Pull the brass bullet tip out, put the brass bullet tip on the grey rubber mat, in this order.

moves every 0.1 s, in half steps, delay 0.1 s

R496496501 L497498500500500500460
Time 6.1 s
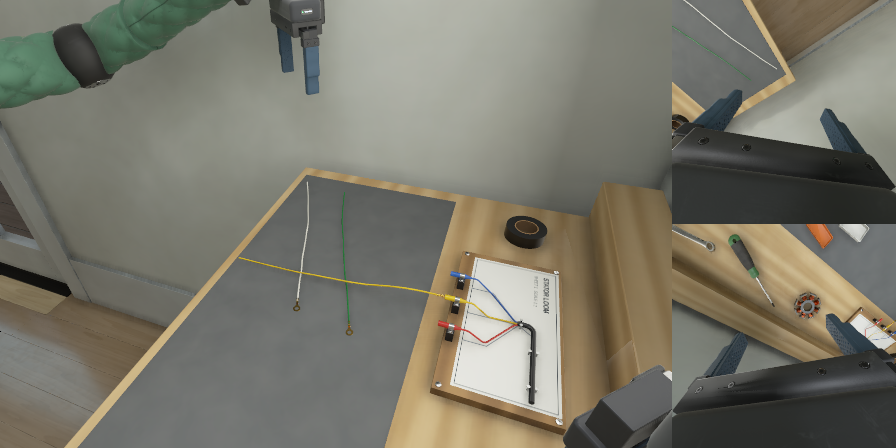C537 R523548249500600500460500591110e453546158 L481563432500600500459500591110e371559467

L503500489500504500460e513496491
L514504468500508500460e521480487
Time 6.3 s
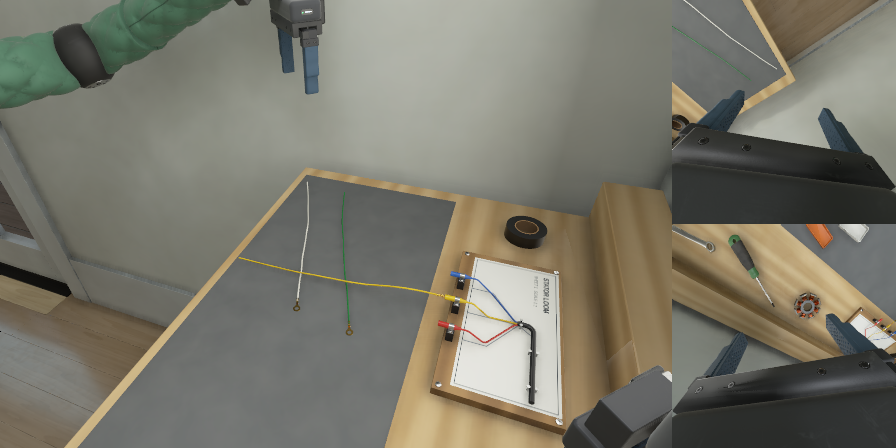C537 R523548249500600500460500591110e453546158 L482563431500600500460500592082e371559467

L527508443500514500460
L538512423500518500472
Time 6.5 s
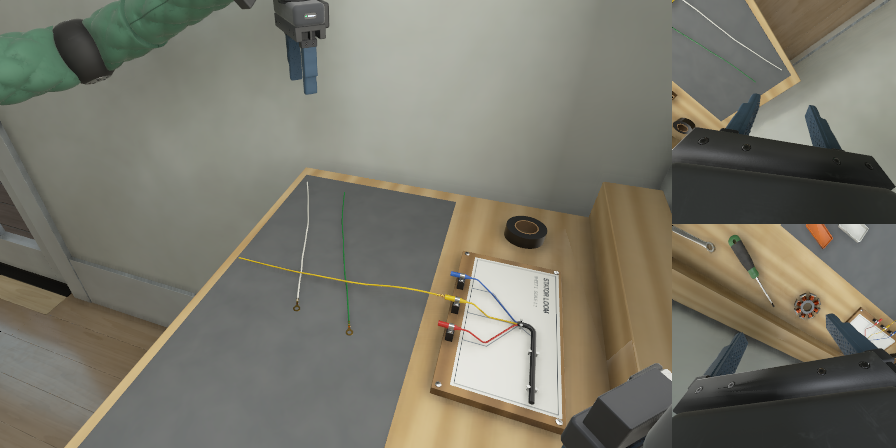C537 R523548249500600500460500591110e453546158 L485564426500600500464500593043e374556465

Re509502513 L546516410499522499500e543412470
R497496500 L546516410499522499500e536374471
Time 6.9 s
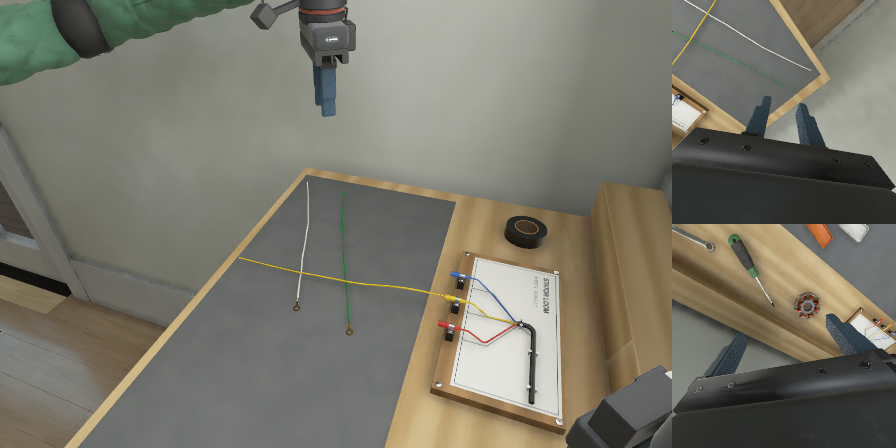C537 R523548249500600500460500591110e453546158 L495568407499600500480500598036e382539458

L546516413499522499500
L547516412499524499500
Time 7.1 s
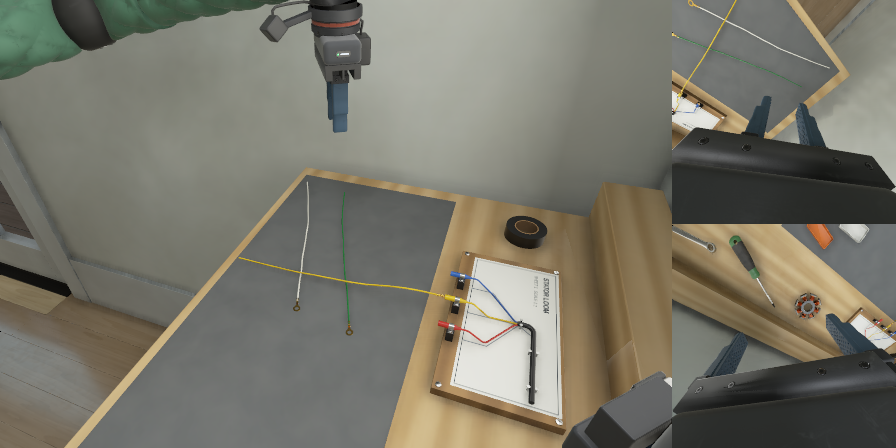C537 R523548249500600500459500591110e453546158 L500570398500600500487500599036e388539453

L547518409499524499500
R497496500 L545514409501522499500e571510426
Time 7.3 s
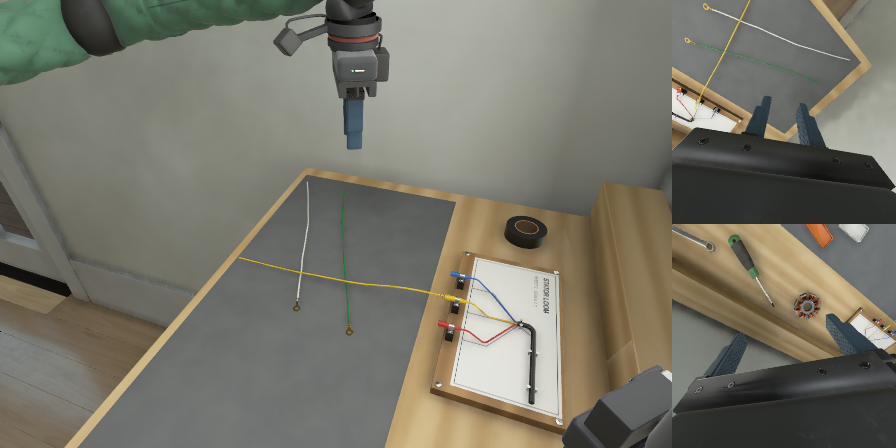C537 R523548250500600500459500591110e453546158 L505572388500600500496500600036e395540447

L543514410501522499500e566506424
L543514410499522499500e562506423
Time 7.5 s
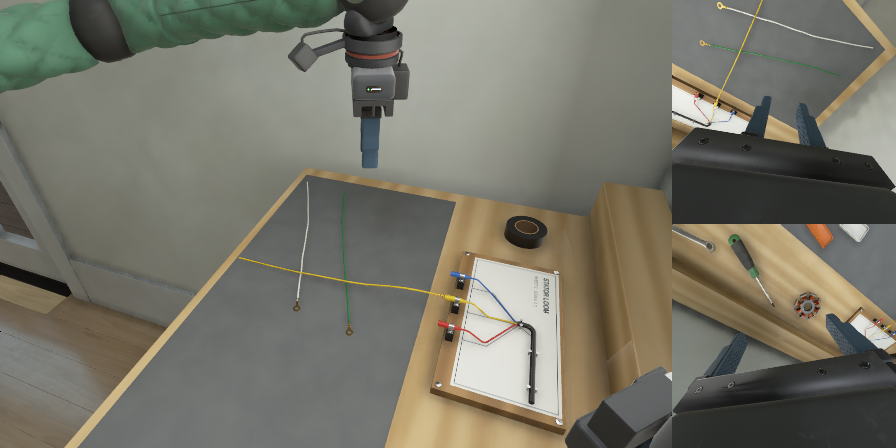C537 R523548249500600500459500591110e453546158 L510574378500600501505499600036e401540440

L543520413499522499500
L543526413499522499500
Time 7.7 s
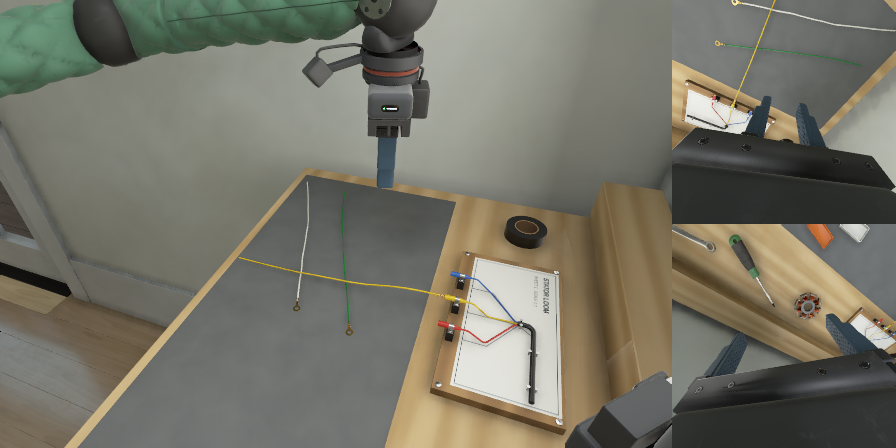C537 R523548249500600500460500591110e454547158 L515577369500600500513500599036e407540433

L543536416500522500500
L540546419500522500500
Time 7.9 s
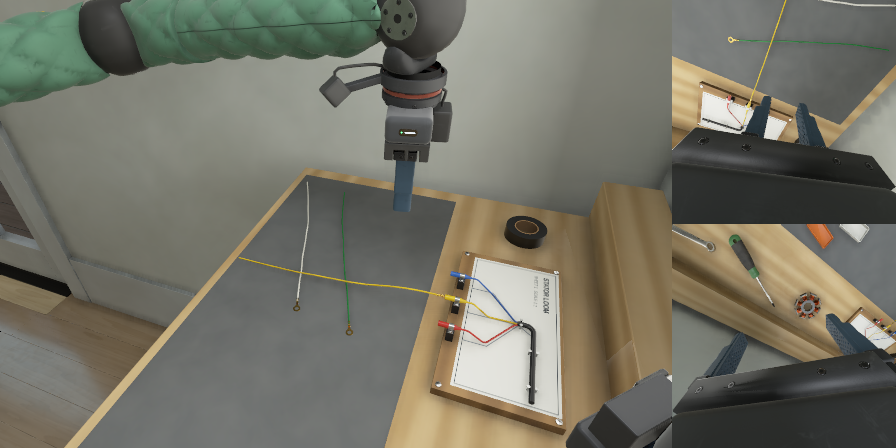C537 R523548249500600500460500591110e454546158 L520580360499600500521500598036e412542425

L533550432500520497500e547528426
Re505500506 L526548448500518497500e533526438
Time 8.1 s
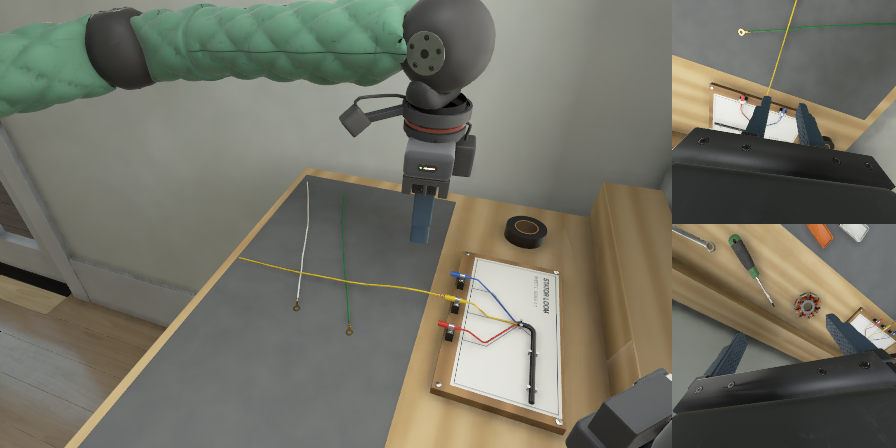C537 R523548249500600500459500591110e454546158 L524586352499600500528500596036e416545418

L516542464499514499500e528526451
Re508512512 L508538476500510500500
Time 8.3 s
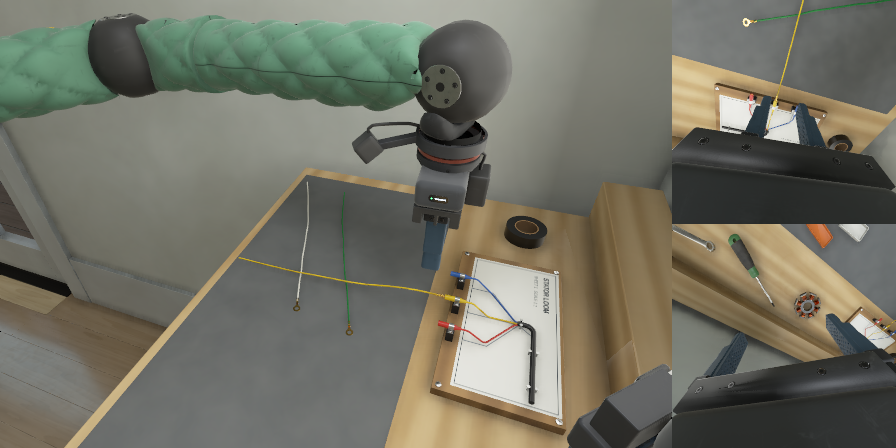C537 R523549249500600500460500591110e453545158 L526592348499600500533500594036e418547415

L506518486e517518471
Re508516509 Le511510477
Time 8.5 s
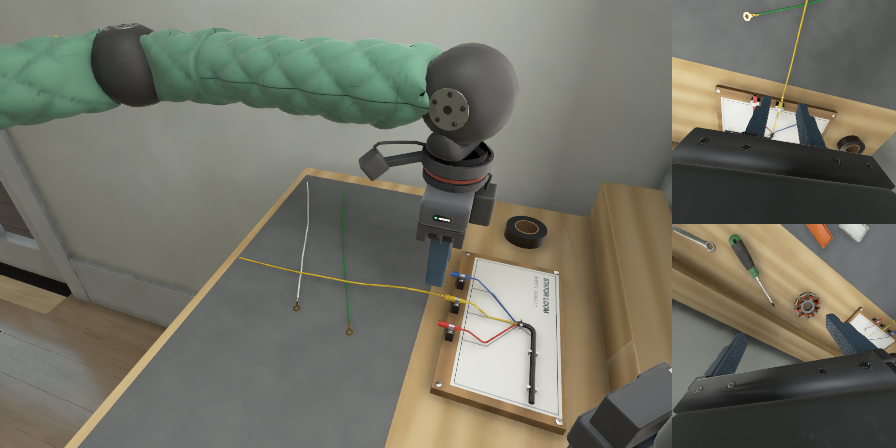C537 R523549249500600500460500591110e453545158 L527595346499600500535500593036e419549413

L500494500499500499500
hold
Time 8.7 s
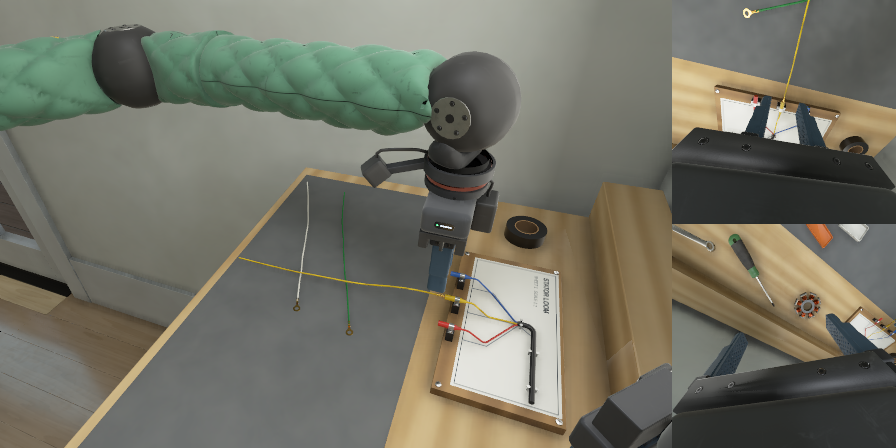C537 R523548249500600500459500591110e453546158 L528595346500600500535500593036e419548413

hold
hold
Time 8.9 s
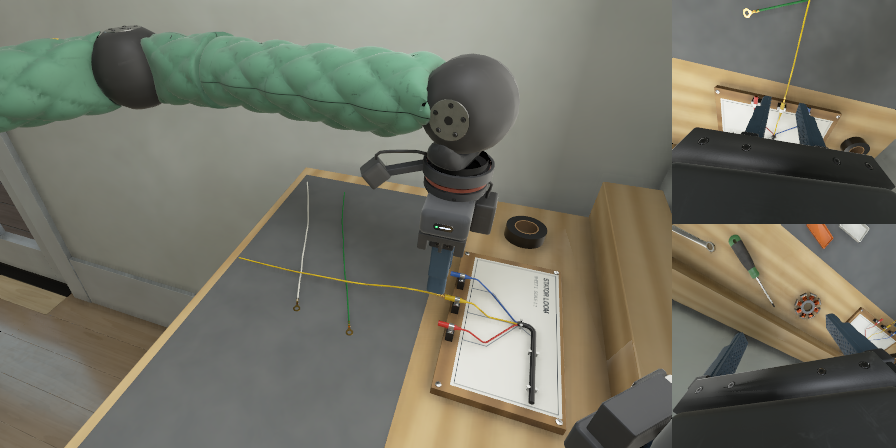C537 R523548249500600500460500591110e454546158 L528595346500600500536500593036e419548413

L496496501
L494494503
L493494504
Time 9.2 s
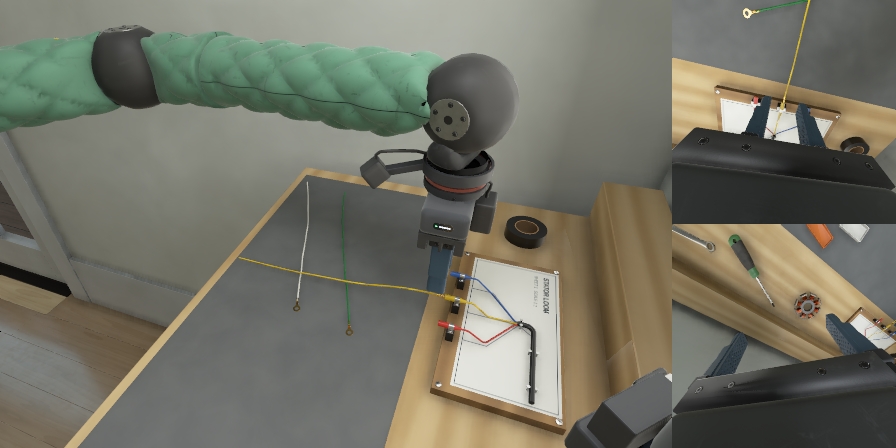C537 R523548249500600500459500591110e454546158 L528594346500600500535500593036e419548413

L494494503
hold
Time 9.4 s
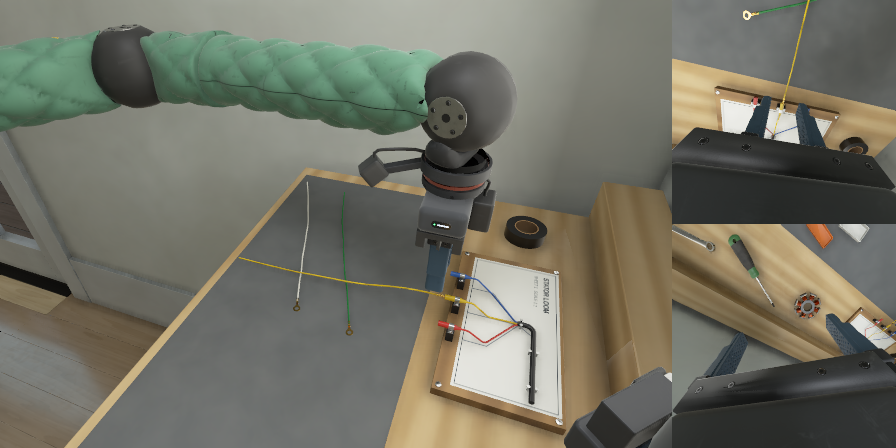C537 R523548249500600500459500591110e454546158 L527594346500600500535500593036e419548414

hold
L499514501
L500530500
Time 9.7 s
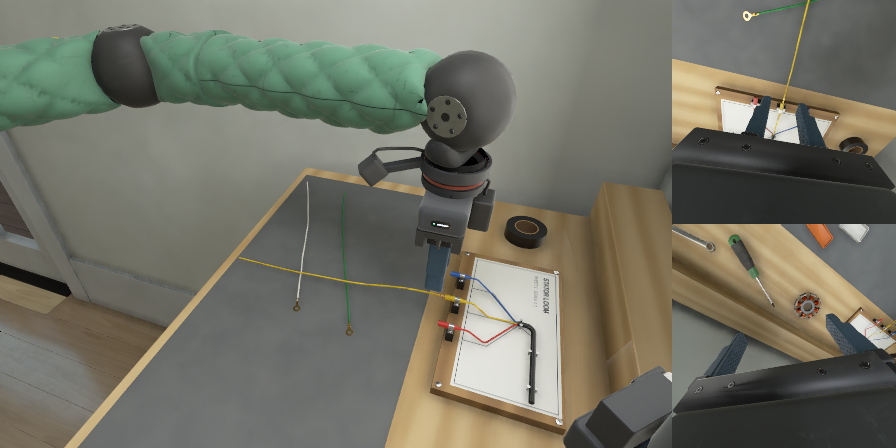C537 R523548249500600500459500591110e454546158 L527594346500600500535500593036e419549413

L500538500501502499500
L500534500
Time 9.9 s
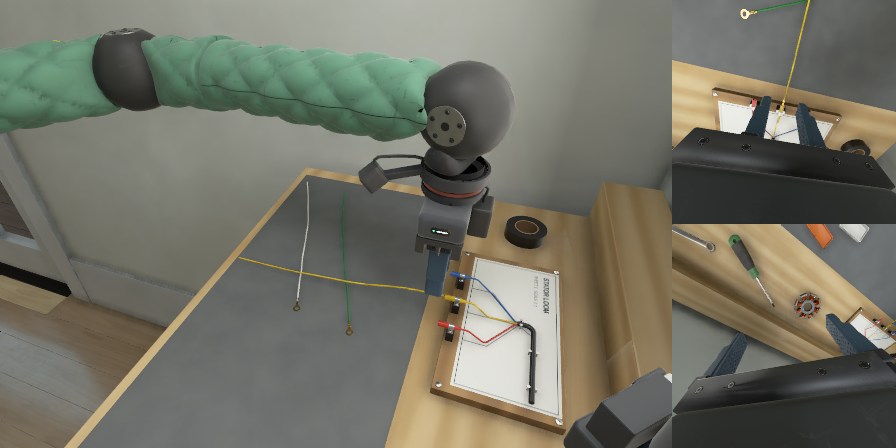C537 R523548249500600500460500591110e454546158 L528598346500600500536500593036e419551413

L499524501
L499514501
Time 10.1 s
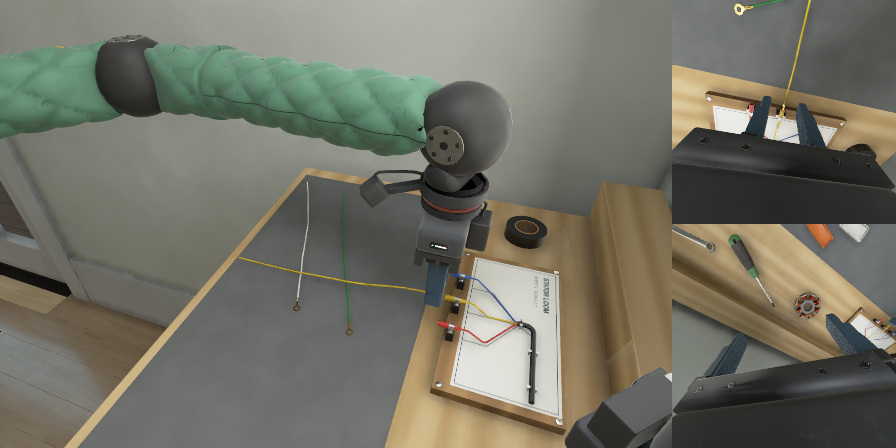C537 R523548249500600500459500591110e454546158 L528602346500600501536499593036e419553413

hold
hold
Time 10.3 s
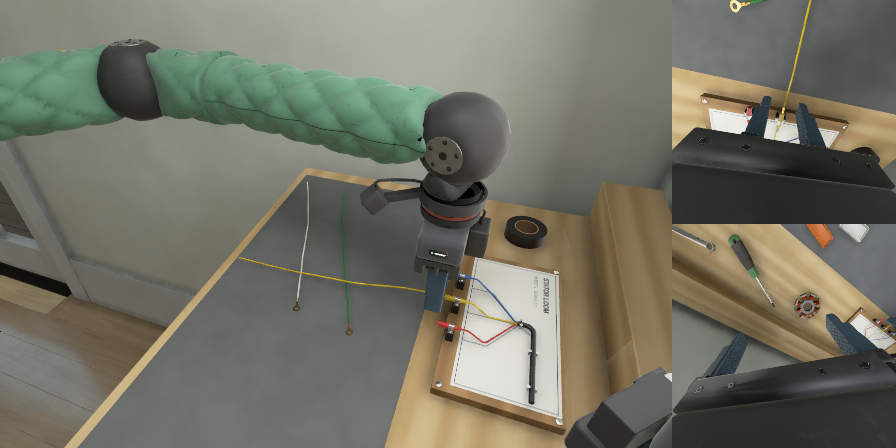C537 R523548249500600500459500591110e454546158 L528604346500600500536499593036e419554413

hold
hold
hold
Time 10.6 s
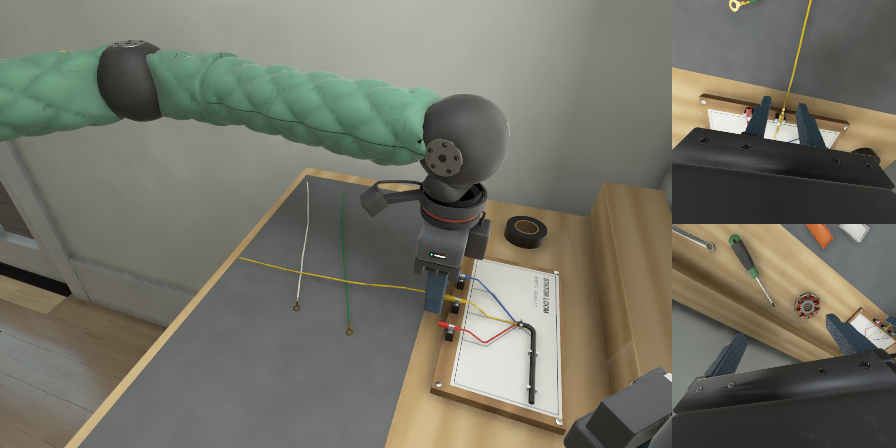C537 R523548249500600500459500591110e454546158 L528604346500600500536499593036e419553413

hold
L497496500
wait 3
L497498500500500500464
hold
hold
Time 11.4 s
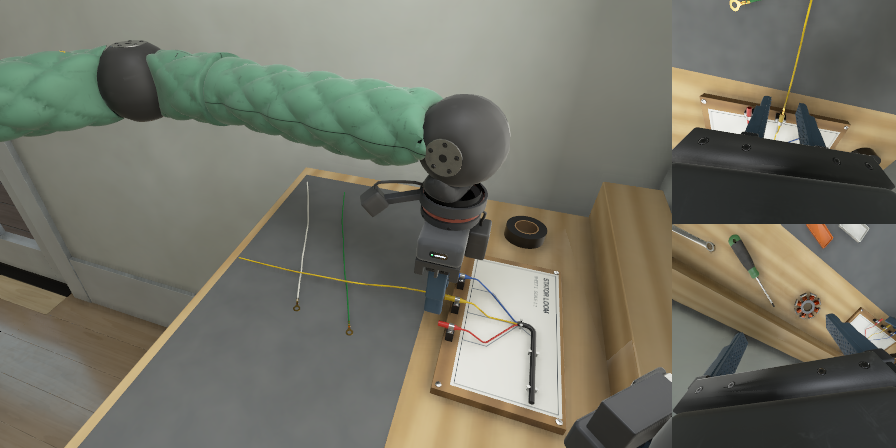C537 R523548249500600500459500591110e454546158 L528604346500600500536499593034e419554413

hold
hold
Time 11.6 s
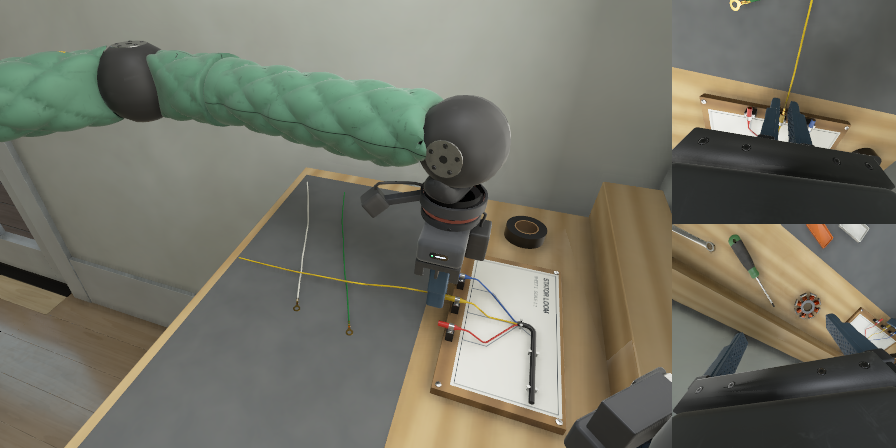C537 R523548249500600500459500591110e454546158 L528604346500600501536499593002e419554413

L497496500
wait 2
L494496503
L491496502
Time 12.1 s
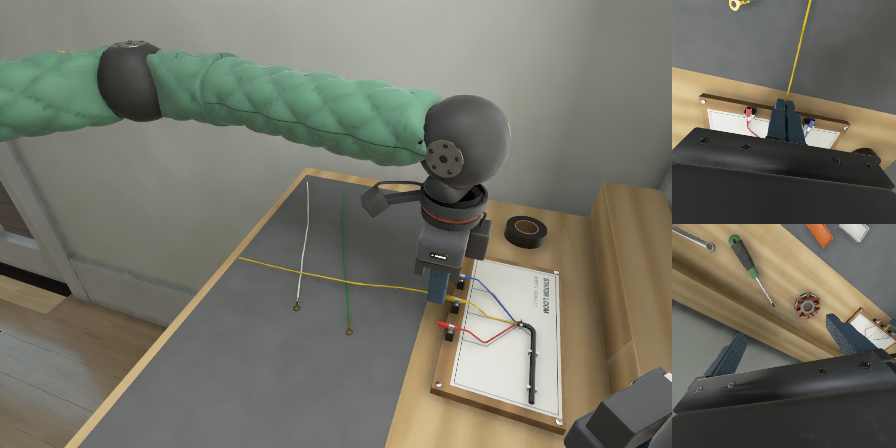C537 R523548249500600500459500591110e454546158 L528604346500600501536499593001e419554413

L490496504
L487496504
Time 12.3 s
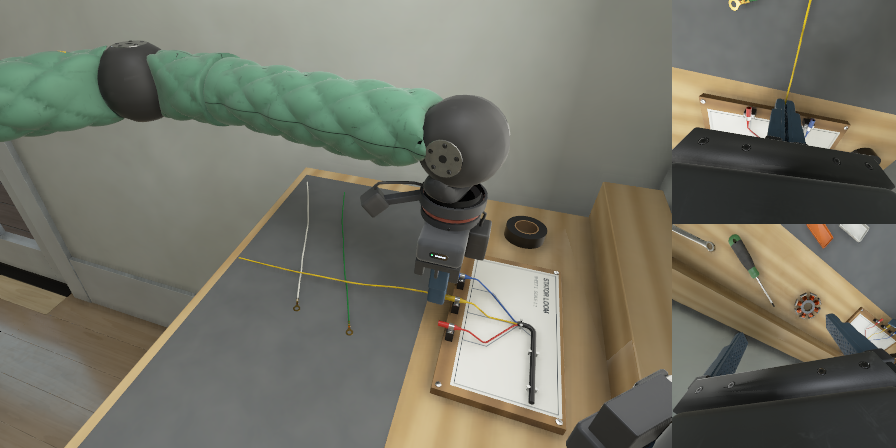C537 R523548249500600500460500591110e453546158 L528604346501600501536499593001e419554414

L486496505
L486496505
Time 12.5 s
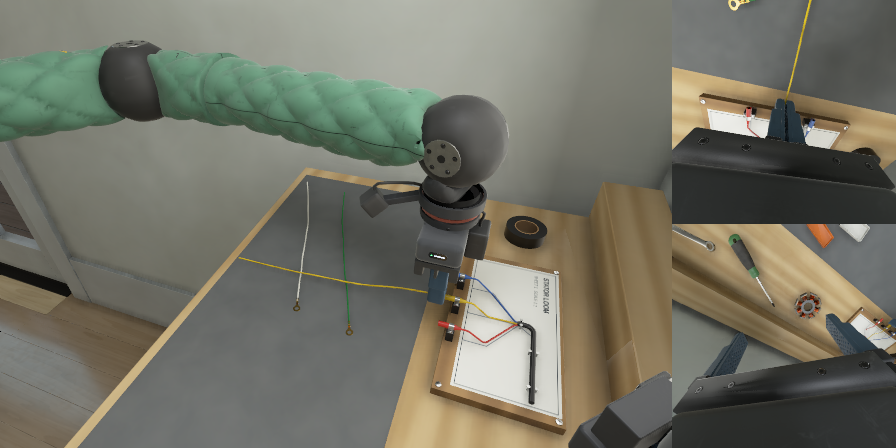C537 R523548249500600500460500591110e453546158 L528604346501600500536499593001e419554414

L486496505
L486496505
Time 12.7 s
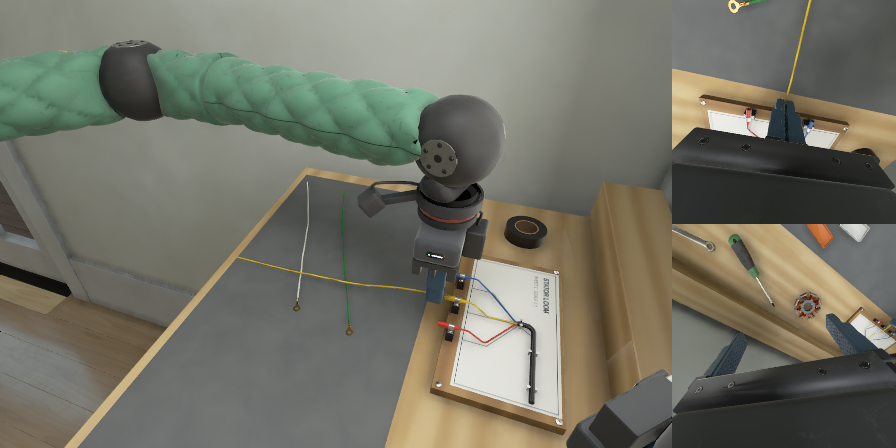C537 R523548249500600500459500591110e454546158 L527604347501600500536499593001e418554415

L486496505
L487496504
